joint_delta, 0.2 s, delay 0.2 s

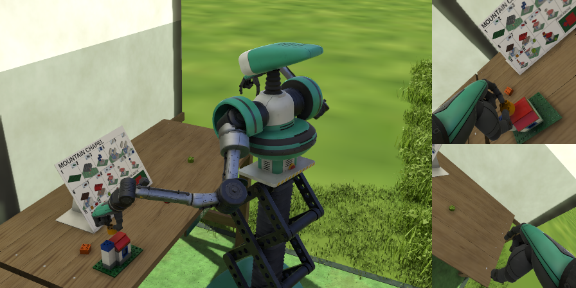R joints 23 60 13 117 75 -94 0, 440 -349 1093, 0 0 -100, 92 39 0, 49, tips 15 3 124, 15 91 125, 7 44 74, -10 40 66, -22 39 59. L joints -45 34 79 92 81 -75 -40, 140 695 919, 1 -2 -100, -97 -25 0, 8, tips 18 -30 107, 18 -62 108, 7 -45 63, -10 -43 56, -22 -42 51. Torso joints 282. Base. Camera -912 1282 1798, 63 -65 -43, -71 -71 3

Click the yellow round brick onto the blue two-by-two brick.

R500500499500499500500501t500500500i500500500m500500500r500500500l500500500 L501531503407514510437492t501492496i502509495m500500500r499501500l500500500 B500500500
